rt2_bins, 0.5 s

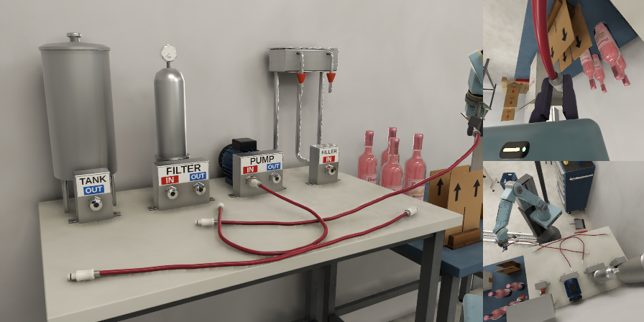R 176 -572 211, 5 -42 -91, 99 12 0, 17. Base. Camera 251 692 392, 43 -87 -23, -90 -44 0

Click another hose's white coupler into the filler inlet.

0 175 114 119 128 128 159 254 128 128 128
